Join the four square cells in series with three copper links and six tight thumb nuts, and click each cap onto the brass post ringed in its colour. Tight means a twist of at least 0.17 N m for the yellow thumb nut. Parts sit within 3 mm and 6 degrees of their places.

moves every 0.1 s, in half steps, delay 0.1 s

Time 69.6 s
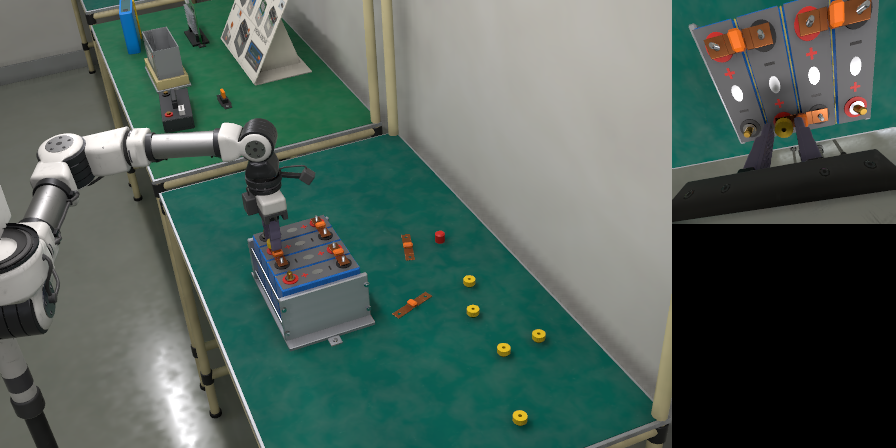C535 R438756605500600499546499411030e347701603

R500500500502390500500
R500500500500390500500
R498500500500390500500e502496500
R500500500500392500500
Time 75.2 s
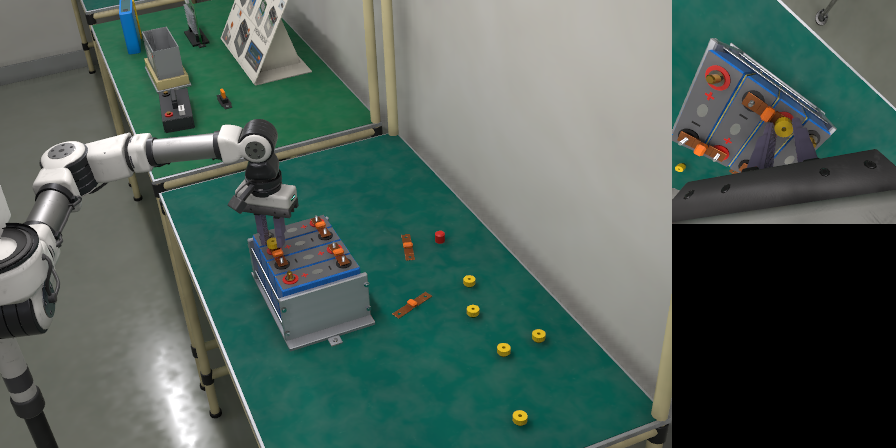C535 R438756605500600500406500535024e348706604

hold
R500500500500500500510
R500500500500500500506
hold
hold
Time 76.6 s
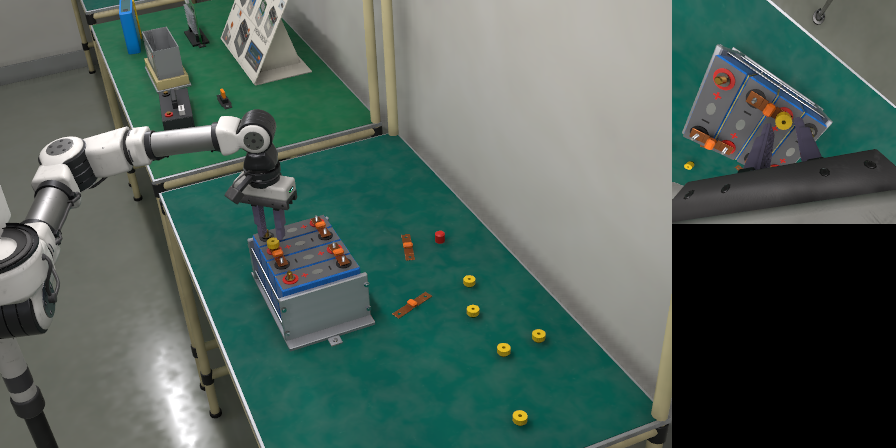C535 R438749605500600500407500537030e348703603

R500470500
R500486500
hold
hold
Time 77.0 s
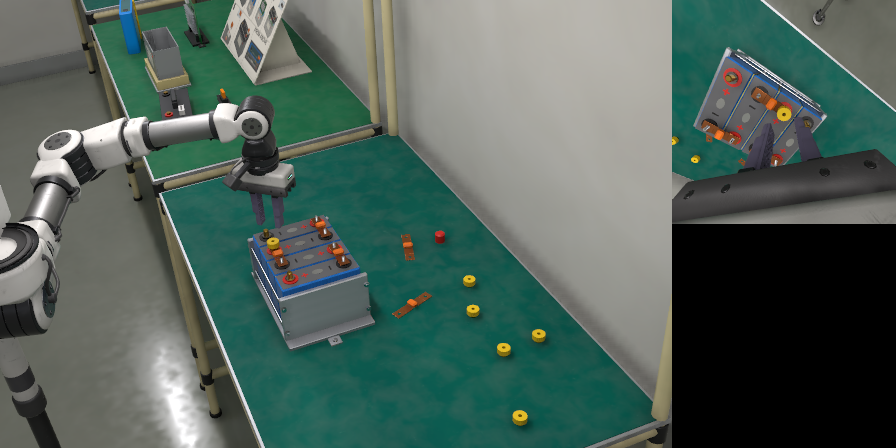C535 R438744605500600500407500537030e349699603

R500500500
hold
B505505500
B513512500
B522521500
B529528500
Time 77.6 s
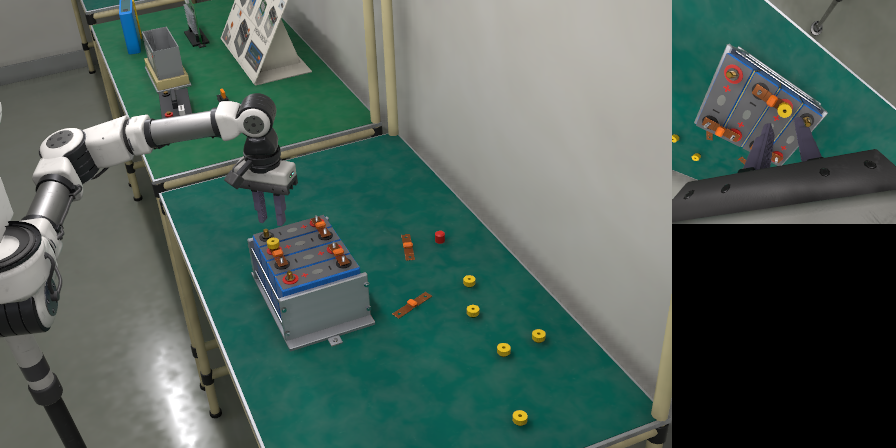C535 R440743607500600501407500537030e351699605

B534534500
B537537500
B537537500
B535535499
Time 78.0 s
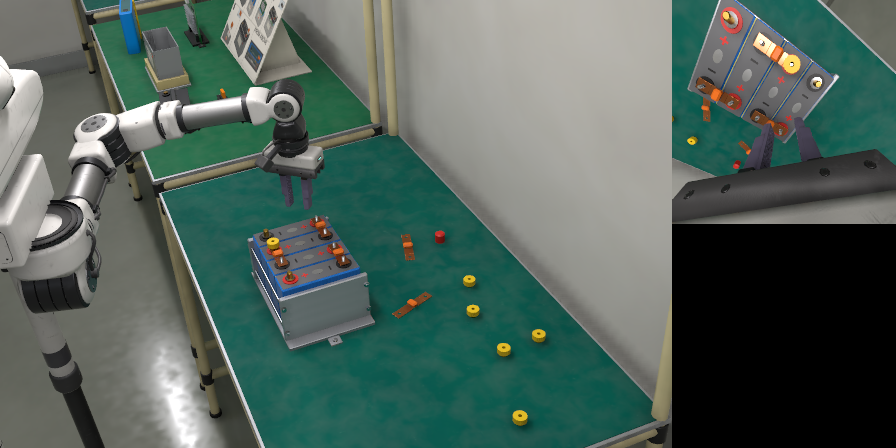C535 R453744622500600500407500537030e364699620

B531530499
B525524500
B517517500
B509508500
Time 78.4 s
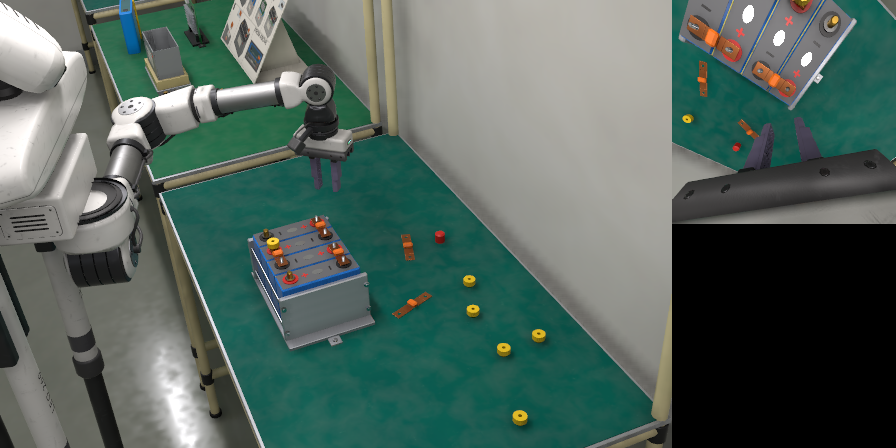C535 R468744637500600500407500537030e379699635

hold
hold
hold
hold
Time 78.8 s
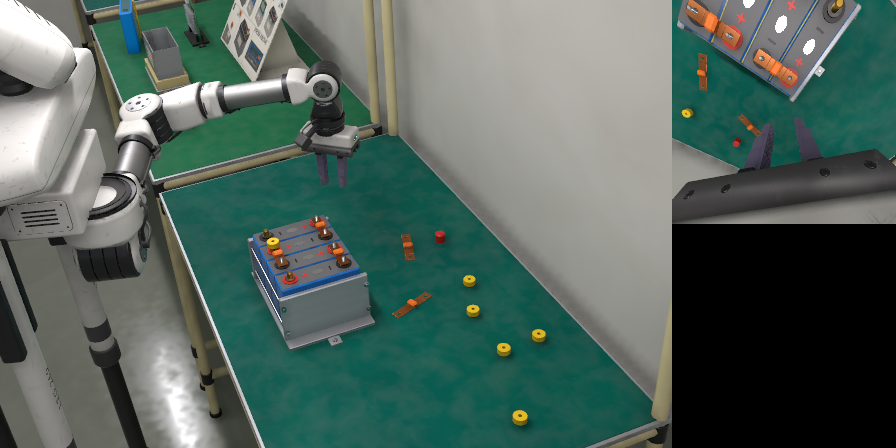C535 R469744637500600500407500537030e380699635

hold
hold
R513508494500492500510
R530518486500484500500
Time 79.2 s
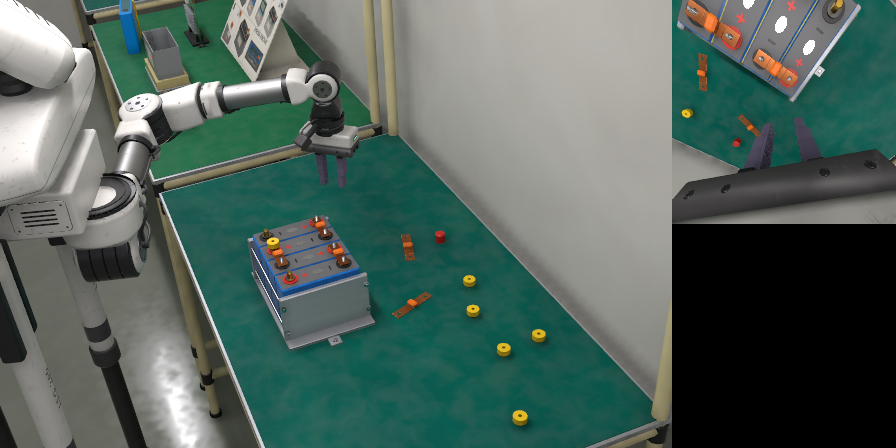C535 R469744637500600500407500537030e380699635

R549528477500474500500
R562534470500468500500
R567536467500464500500
R567538467500464500500
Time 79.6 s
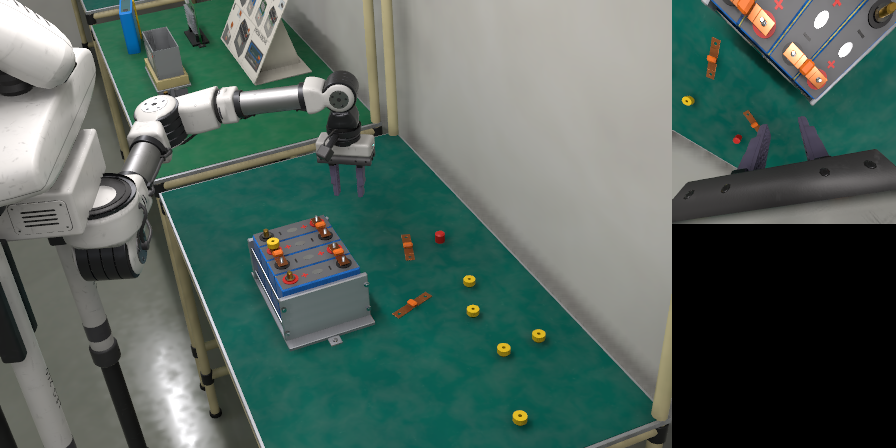C535 R479749633500600500402500520040e389701635

R567538467502464500500
R568538469502464500500
R568536469500464500500
R567536467500464500500
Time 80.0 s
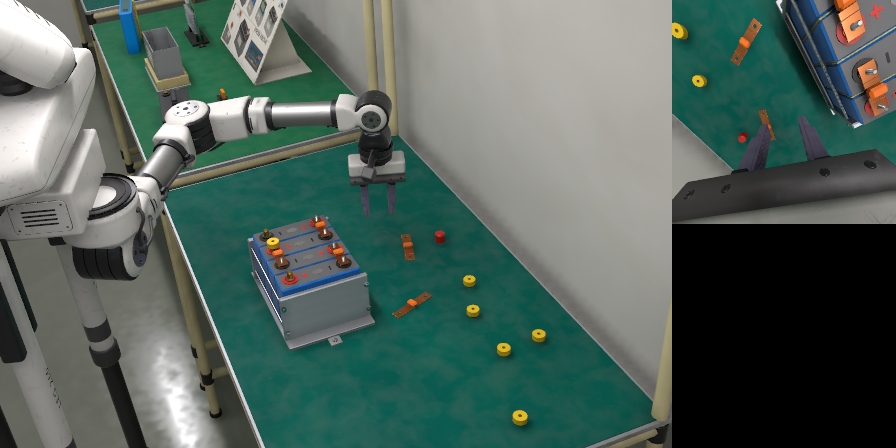C535 R495758625499600500401499489040e408705631

R567538467502464498500
R567538467502464498500
R568536469500464500500
R568536469500464500500
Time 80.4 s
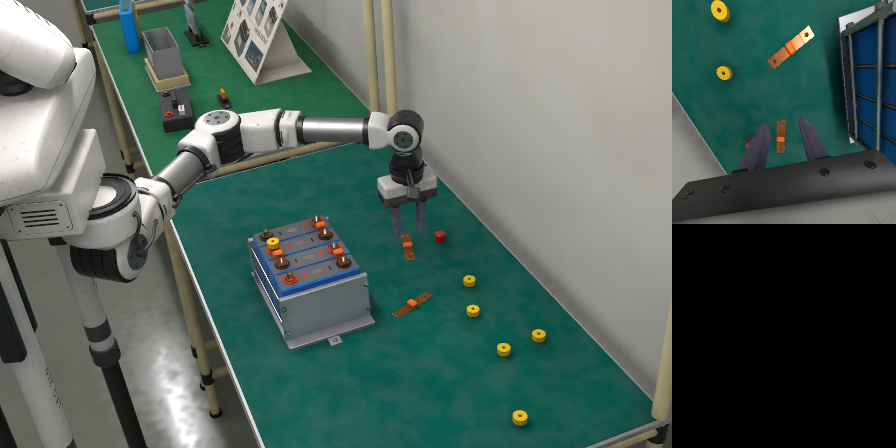C535 R510766618500600500407500463040e422709625

R567538467502464498500
R567538467502464498500
R566538470502464500500
R560540473500466500500
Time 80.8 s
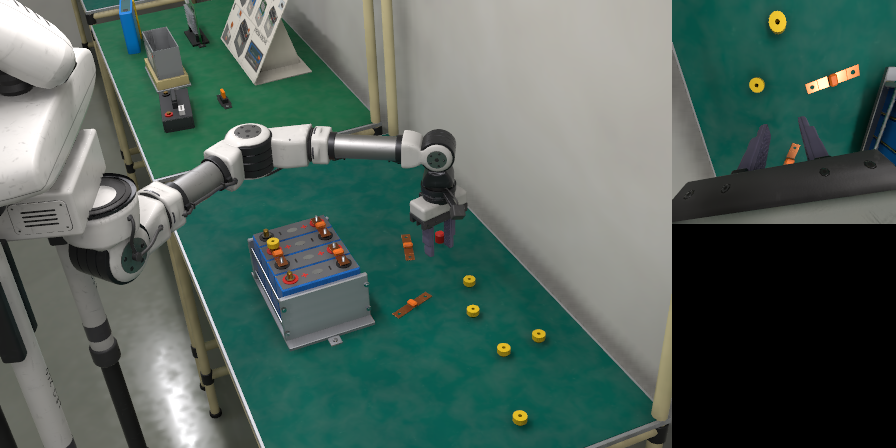C535 R523773612500600500419500442040e433712618

R549536477500470498500
R534530484502476498500
R521522490502484500500
R513516496500490500500
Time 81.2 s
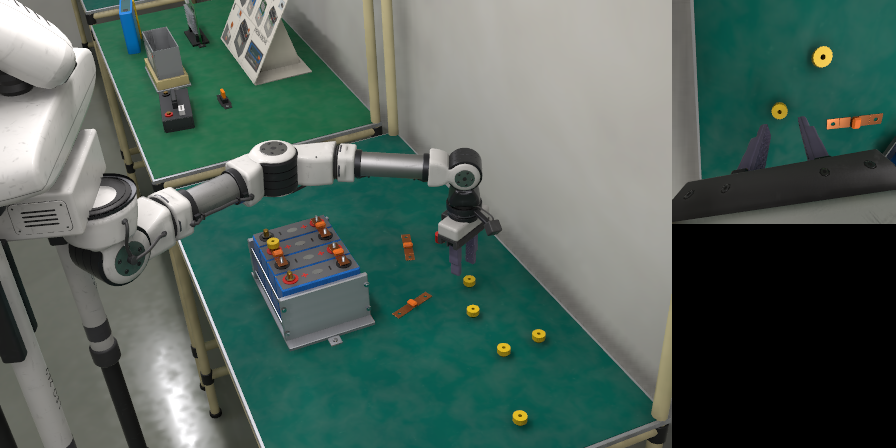C535 R533781607500600500434500425040e444716608

R508510499500494498500
R504506499
hold
hold
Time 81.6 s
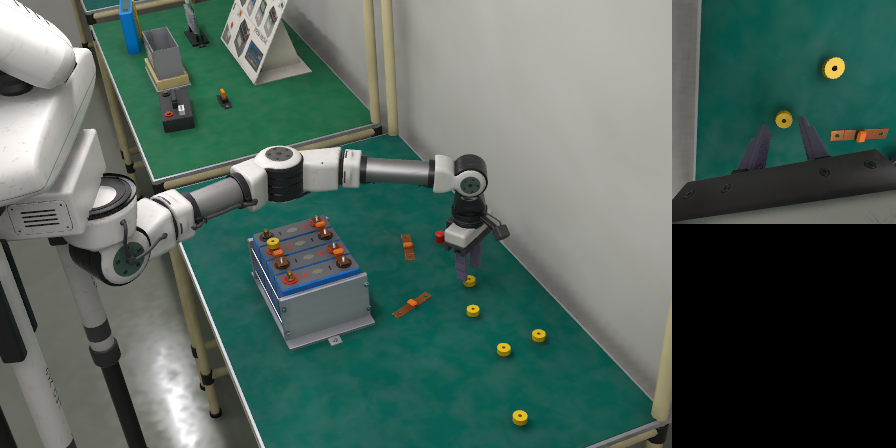C535 R535784606500600500438500421040e445717606

hold
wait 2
R502508498
R501514496
R501518496
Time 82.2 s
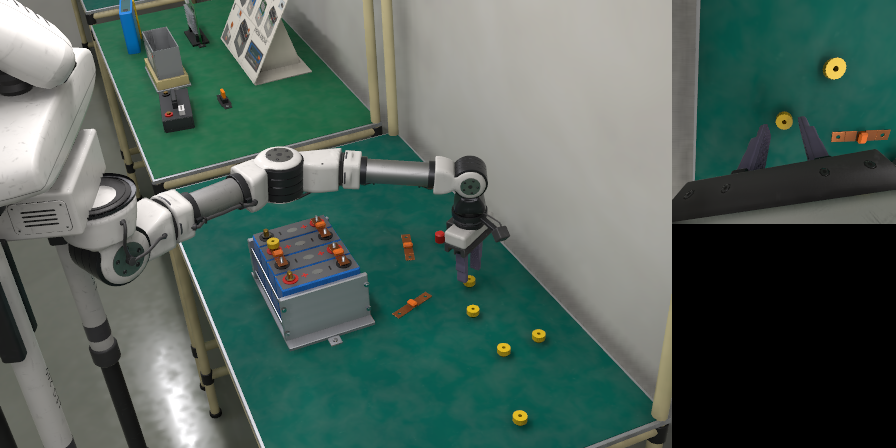C535 R536785606500600500438500421040e446718605

R502518500
R502514500
R500510500
hold
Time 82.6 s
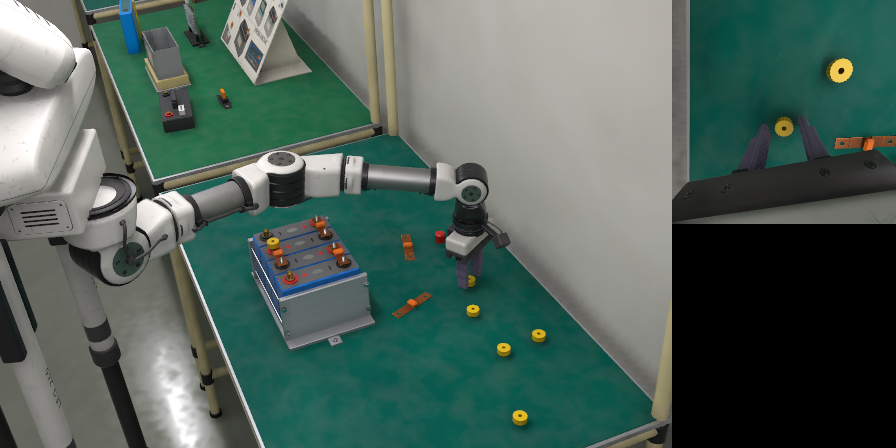C535 R536788606500600500438500421040e446720605

hold
R502500500500498500460
hold
hold
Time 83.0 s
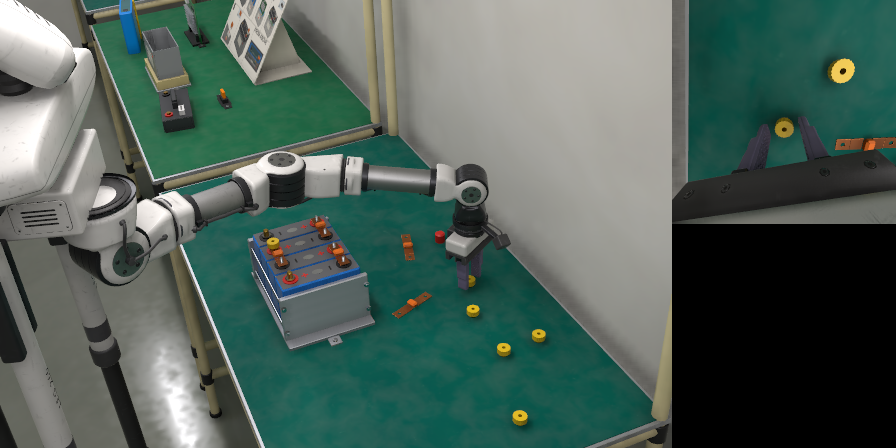C535 R536789606500600500439500421040e446720604

hold
hold
hold
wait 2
R500490500
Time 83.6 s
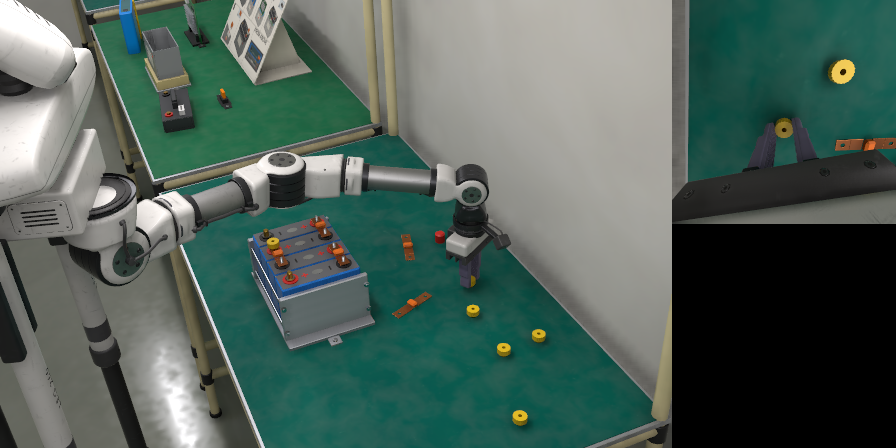C535 R536789606500600500439500421023e446720604

R496480501
R477470506500490500500
R455466512500478500500
R438460517500468502500
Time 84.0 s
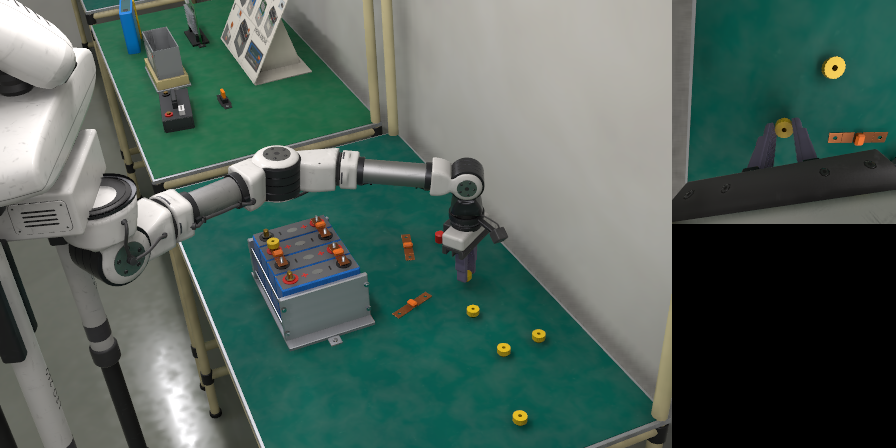C535 R533784607500600500443500418023e444718607

R430456519500462502500
R427452521500462500500
R425454522498462500500e428480552
R424452520498460502500e429482543
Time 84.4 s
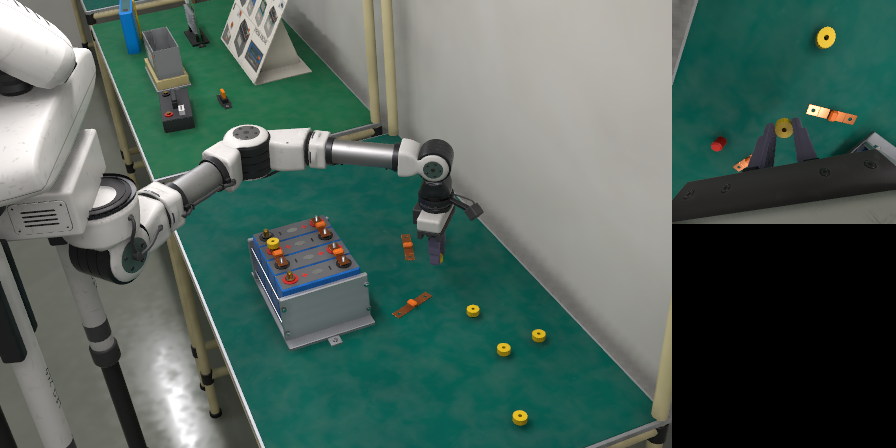C535 R518774611501600501467501406023e430712620

R424452520498460502500
R424452520500462502500
R427452521500462500500
R427452521498460502500
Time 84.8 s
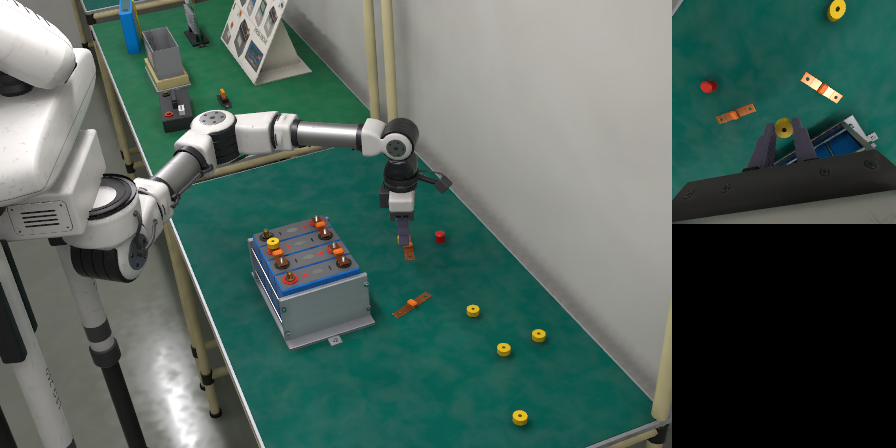C535 R501764615500600501495501400023e414708629

R425452522498460502500
R424454520500462500500
R424454520500462500500
R425458522498460502500
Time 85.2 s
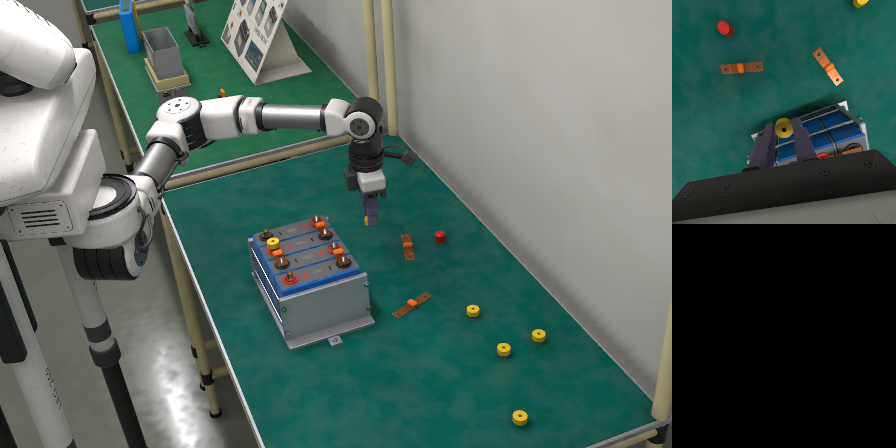C535 R485754619501600501524500403023e398702633

R425464522498460502500
R422478520498462500500
R422490520500464500500e423496502
R438502517500468502500e439506501
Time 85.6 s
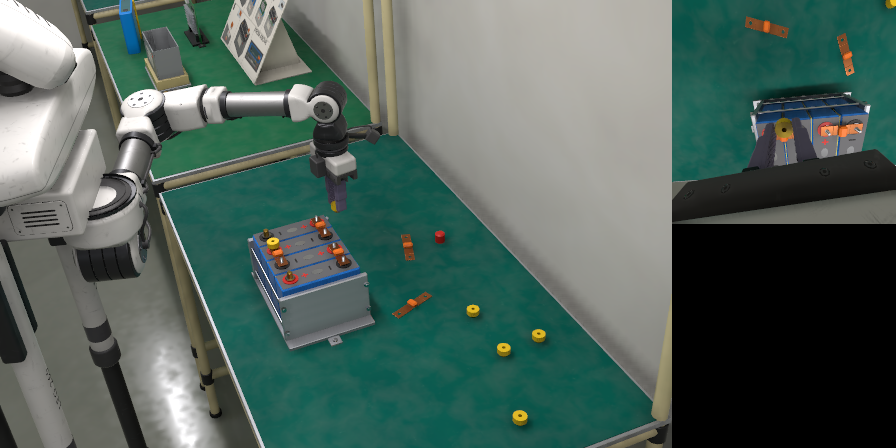C535 R468748624501600500551500414023e381697635

R455510512500474502500
R473514509500482502500
R483512505500488500500
R492506501
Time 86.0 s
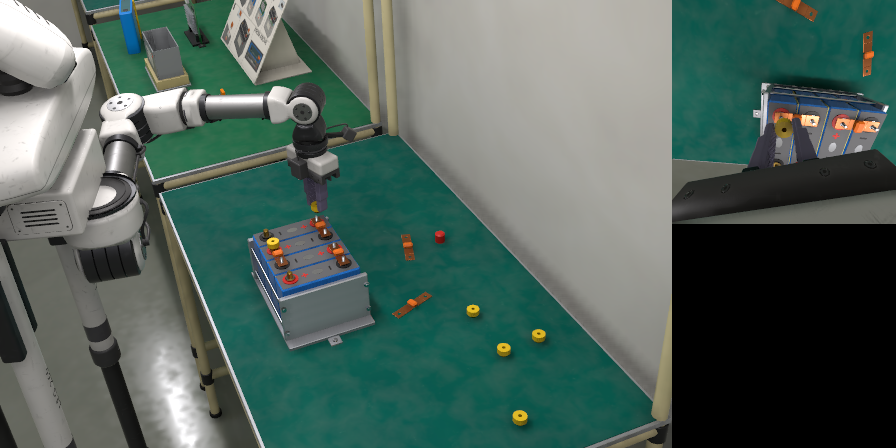C535 R460750626500600500565500424023e371698635

R496502501500496500500
R498502500
hold
hold
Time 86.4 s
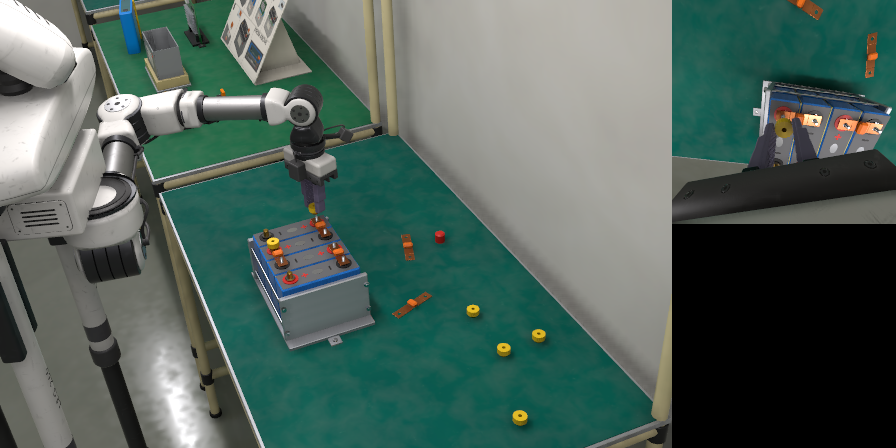C535 R459751627500600500568500426023e369699635

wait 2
R500506502
R502512502
R502512502
R500510502
